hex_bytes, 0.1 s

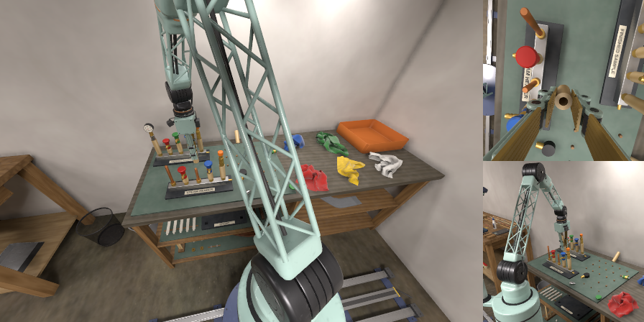R -263 562 699, -1 100 1, -17 -1 99, 29. Base. Head -45 41. Camera 766, 0 66 75, 100 0 0

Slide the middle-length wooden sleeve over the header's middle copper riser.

80375F735800800800FFF800800800800800
